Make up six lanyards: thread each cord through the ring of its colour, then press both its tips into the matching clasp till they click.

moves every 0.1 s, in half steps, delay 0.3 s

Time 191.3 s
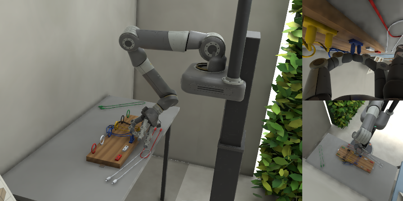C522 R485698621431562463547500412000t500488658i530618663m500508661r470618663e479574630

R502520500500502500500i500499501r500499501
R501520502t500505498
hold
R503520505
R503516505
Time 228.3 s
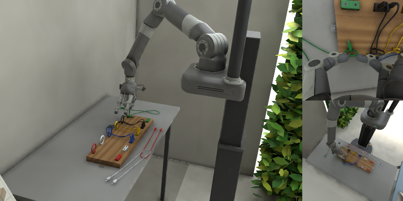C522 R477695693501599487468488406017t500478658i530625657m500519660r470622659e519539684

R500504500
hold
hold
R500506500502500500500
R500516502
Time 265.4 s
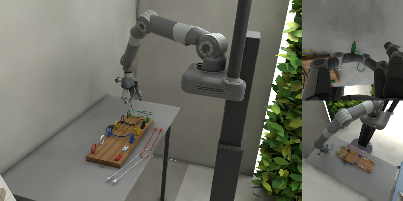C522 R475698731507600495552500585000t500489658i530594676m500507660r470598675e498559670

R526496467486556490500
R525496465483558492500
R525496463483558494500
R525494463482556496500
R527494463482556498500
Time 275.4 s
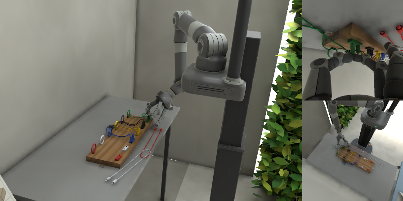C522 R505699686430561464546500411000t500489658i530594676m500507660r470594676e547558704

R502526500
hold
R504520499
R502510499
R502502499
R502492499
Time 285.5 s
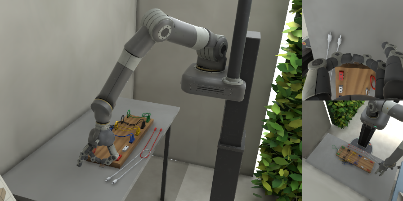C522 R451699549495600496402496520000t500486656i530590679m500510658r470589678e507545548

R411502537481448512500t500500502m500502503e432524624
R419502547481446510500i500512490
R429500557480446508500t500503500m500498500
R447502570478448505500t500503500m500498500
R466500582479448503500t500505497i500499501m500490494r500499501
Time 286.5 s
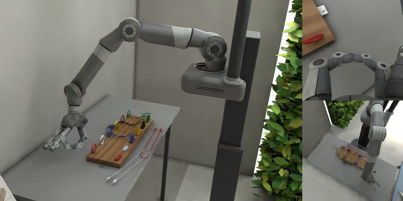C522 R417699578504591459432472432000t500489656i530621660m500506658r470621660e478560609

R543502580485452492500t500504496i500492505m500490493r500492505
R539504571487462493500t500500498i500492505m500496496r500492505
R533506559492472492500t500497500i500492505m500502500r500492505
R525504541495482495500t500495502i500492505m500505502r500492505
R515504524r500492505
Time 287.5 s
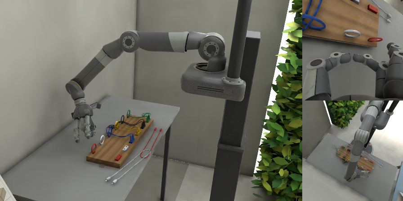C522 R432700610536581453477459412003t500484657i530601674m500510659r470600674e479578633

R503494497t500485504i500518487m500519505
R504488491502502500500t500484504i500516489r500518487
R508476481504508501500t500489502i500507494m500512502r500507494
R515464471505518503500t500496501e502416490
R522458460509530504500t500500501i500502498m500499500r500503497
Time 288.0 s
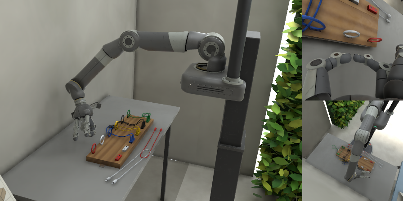C522 R432699609536581453477460412011t500482656i530620661m500516659r470620661e479577632

R526460451511538505500t500502500r500502498
R530468443513546505500m500498500r500502498
R533478438517550506500r500503497
R536486435519552505500t500501500m500499500
R538490433518552502500t500501500m500499500
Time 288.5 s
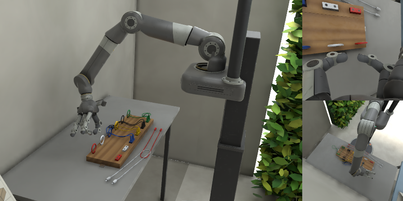C522 R437690598521586453455465418023t500476658i530624657m500522660r470622659e481554630

R538496433518552500500
R536498433519552498500t500501500m500499500e518458416
R536500433519552496500t500502500m500499500e519466402
R537502431519552496500e522474390
R534504436518546494500t500501500e525484387
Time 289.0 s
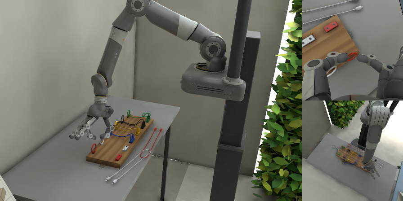C522 R447687580497593464420477445020t500477658i530625657m500521660r470622659e486533617

R530506443516542493500e530494384
R527508447514540493500e537502377
R527514447514538491500e544512373
R526520449512538491500e550522374
R526526449512540491500e553536379
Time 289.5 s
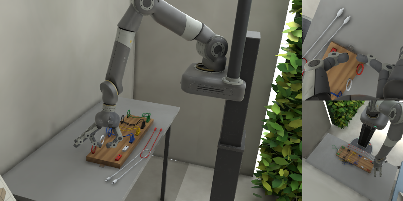C522 R456689564490598483402488485018t500478658i530625657m500520660r470622659e493527588

R526538449513542489500e552552385
R525546455511540490500e546564400
R521548464508530492500
R514542477505518495500
R507528487500508498500
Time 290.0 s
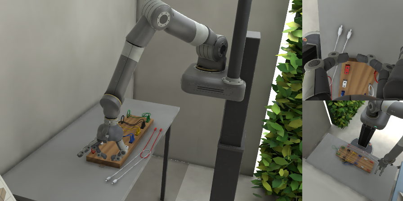C522 R463696550497600497402498522018t500478658i530625657m500520660r470622659e506536555

R504516493
R500506498500500500500
hold
hold
R502500500
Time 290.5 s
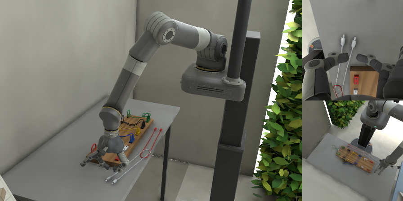C522 R466705545500600500406500534018t500478658i530625657m500520660r470622659e510547544

R502504500
R500512500500502500500
R500524500500504500500
R500534500498504500500
R500538500498504501500
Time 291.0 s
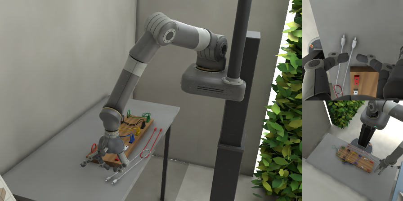C522 R466705545500600501406500534018t500478658i530625657m500520660r470622659e511548544

R500530500
R500522500t500504500m500495500r500502498
R500512498
R502508500t500504500m500495500
Rt500504500m500495500
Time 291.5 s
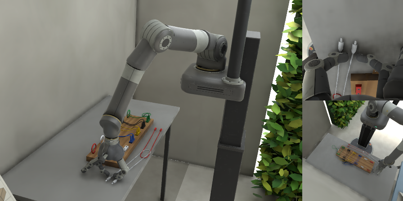C522 R466714545500600500407500537018t500478658i530625657m500520660r470622659e507555544

Rm500495500
Rt500504500
Rt500504500m500496500
Rt500504500m500496500
Rt500504500m500496500
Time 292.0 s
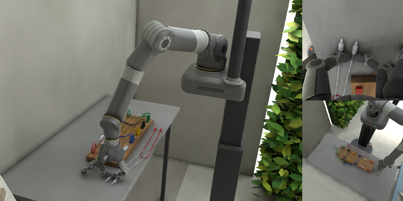C522 R466715544500600499407500537008t500482658i530625657m500513660r470622660e507555545

Rt500504500m500496500
Rt500504500m500495500
Rt500504500m500501500
R502504500t500504500m500501500
R502500500t500504500
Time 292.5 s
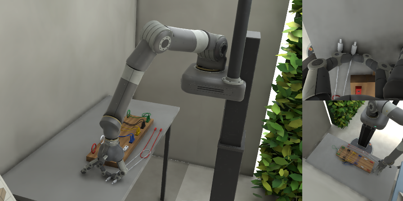C522 R466715544500600500407500537000t500486657i530625657m500509660r470622660e507556545

R502490500t500504500
R500474500t500504500
R500458500t500505500
R500446500
R500446502t500502498m500495498
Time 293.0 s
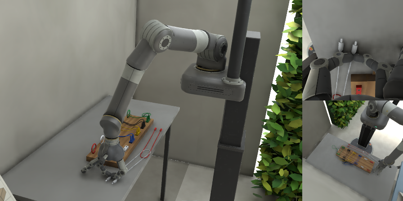C522 R466713544500600500407500537000t500490658i530625657m500510660r470621660e507555544

R500458502t500511491i500495504m500479487r500500499
R502474500t500519484i500493506m500467474r500497503
Rt500523481i500493506m500463468r500493505
R500498500t500521482i500492506m500465470r500492506
Rt500517486i500492506m500470476r500492506
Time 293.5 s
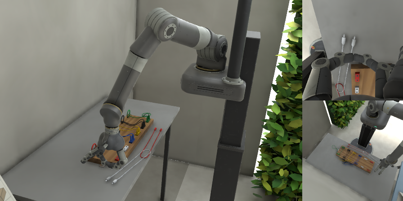C522 R466701545499600499407500537000t500492658i530624657m500510660r470621660e511544545

Rt500514489i500492506m500475481r500492505
R500502500t500511490i500495503m500478483
R500506500t500502495i500503498m500490491r500503497
R500512500t500489499i500511492m500507499r500513490
R500520502t500482502i500514490m500516503r500516489
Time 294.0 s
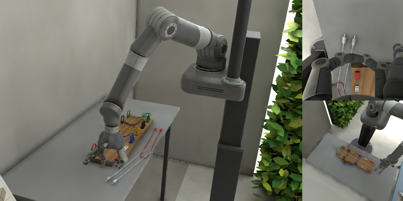C522 R466700544500600500407500537000t500493656i530612667m500509659r470610669e512543545

R500524502500502498500i500510492r500513490
R500526500t500490502m500510503
R500526500i500502498m500503501e498526491
R500526500t500500501m500499500e497524493
R500526500e495524497
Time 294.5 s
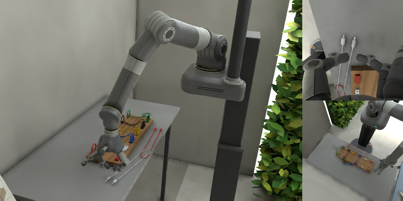C522 R466705544501600500407501538021t500477657i530623659m500521660r470623659e510547544

R500524500t500502501i500503497e494518501
R500524500t500502500i500503497m500499500e494520501
R500522500m500499500e494518501
R500518500m500499500e494516501
R500514500t500501500m500499500e496512501
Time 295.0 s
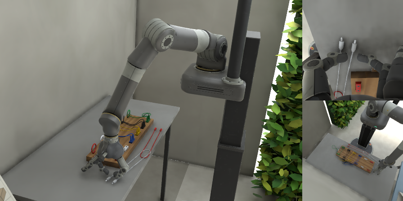C522 R466712544501600500407501538022t500476658i530623659m500522660r470624657e509553543

R500510500t500501500i500502498m500499500e498506501
Rt500502499m500496499e498506501
Rt500506497i500499501m500490495r500494505
Rt500510495i500495504m500484492r500493506
R500508502502500500500t500510496i500491507r500493506
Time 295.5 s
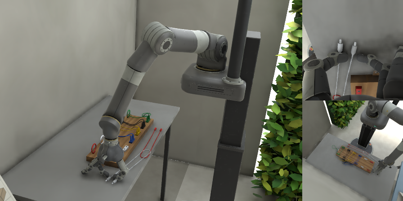C522 R466715544501600500407501538020t500477657i530622659m500520659r470624657e508557543

Rt500498503i500503497m500507505r500503498
Rt500494505i500503497m500513508r500504496
Rt500493505i500504496m500515508r500505496
R502504500t500493505m500508504
R504502499499500498500t500493504i500501499r500501500
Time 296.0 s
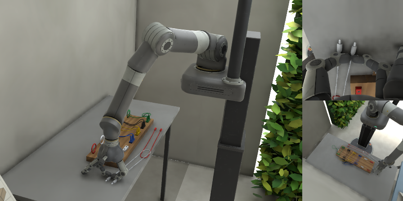C522 R466715544499600501407499538001t500483655i530621660m500508653r470621660e509557543

R504502499t500493504m500505503r500499501
R504502499t500493504m500505503
Rt500494503
hold
Rr500502498
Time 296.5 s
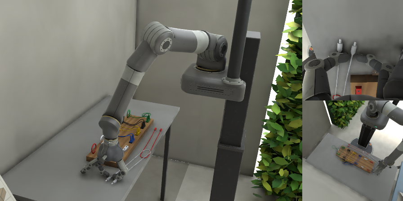C522 R466715544501600500407501538017t500479658i530625656m500519660r470625657e508556543

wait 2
Rt500504500m500496500r500502498
Rt500505500m500495500
hold
R502504500t500504500m500495500
Rt500504500m500495500
R500504502m500495500
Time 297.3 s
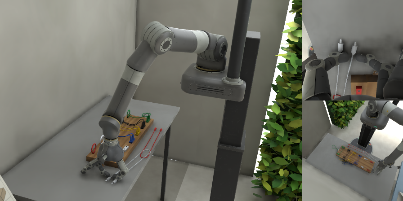C522 R466715544501600500407501538013t500480658i530625656m500517660r470622659e508556543

Rt500504500m500495500
Rt500504500m500495500
R500504502t500504500m500495500
Rt500504500m500501500
Rt500504500
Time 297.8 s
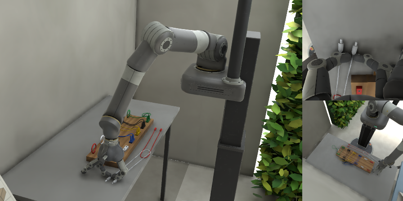C522 R466715544501600500407501538003t500485658i530625656m500511660r470622659e508556543

Rt500504500
R500504500t500504500
Rt500504500
Rt500504500
Rt500504500
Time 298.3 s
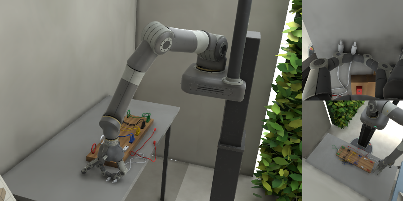C522 R466715544501600500407501538000t500489658i530625656m500511660r470622659e508556543

Rt500504500
Rt500506496i500497503m500488494r500501499
Rt500515489i500494505m500474483r500498502
Rt500522481i500493506m500463469r500494505
Rt500523481i500492506m500463469r500491507
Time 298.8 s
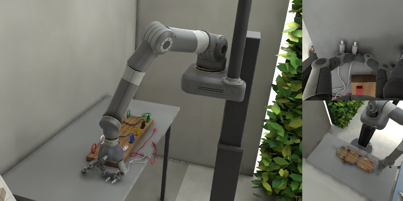C522 R466715544501600500407501538000t500492658i530625656m500512660r470622659e508556543

Ri500492506r500490508
Rt500521483i500492506m500466473r500491507
Rt500520485i500492506m500468476
Rt500518487i500492505m500471479
Rt500516488i500492505m500473481r500495504
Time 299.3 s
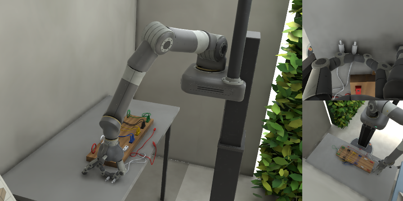C522 R465714545499600501407499538000t500493657i530617663m500511659r470617664e508556543

Rt500514490i500492505m500476484r500496503
R506506499497500493500t500512492m500479487r500497502
Rt500510493i500495504m500482490r500498501
Rt500508495m500486492r500499500
Rt500506496i500496503m500489494r500501499
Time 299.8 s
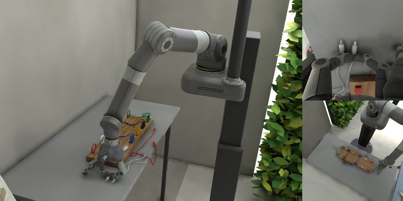C522 R465714544498600501407498538000t500492658i530614665m500511660r470616665e509556543

Rt500504497i500498502m500493496r500503498
Rt500503498i500501500m500494497r500504497
Ri500501499r500504497
Rt500504497i500501499m500493496
Ri500502498m500492496
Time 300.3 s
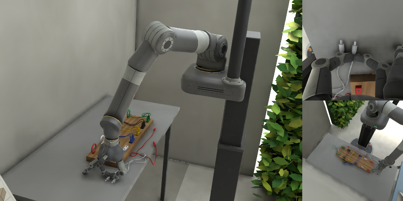C522 R466714544499600501407498538000t500492659i530615665m500511661r470617664e509556543

R501506502t500505497
Rm500491495
Rt500506496m500490495
Rm500489494
Rt500507496i500502499r500499500
